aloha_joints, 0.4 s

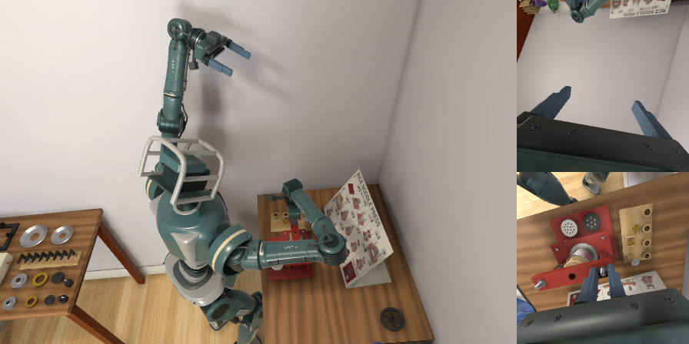R joints 104 49 -102 123 -83 83 -67, 371 -170 998, 0 0 -100, 65 76 0, 18. L joints 165 -12 128 23 113 106 156, 346 18 1670, 33 -86 -39, 91 40 -10, 110. Torso joints 414. Base. Camera -203 -772 2212, 39 55 -73, 74 -66 -10
[2.877, -0.207, 2.238, 0.398, 1.969, 1.843, 2.716, 1.00, 1.812, 0.853, -1.786, 2.146, -1.453, 1.457, -1.171, 0.16, 0.414, 0.000, 0.000, 0.000]

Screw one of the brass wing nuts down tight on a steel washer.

[2.878, -0.207, 2.237, 0.399, 1.969, 1.844, 2.715, 1.00, 1.820, 0.851, -1.778, 2.144, -1.442, 1.465, -1.172, 0.26, 0.414, 0.000, 0.000, 0.000]
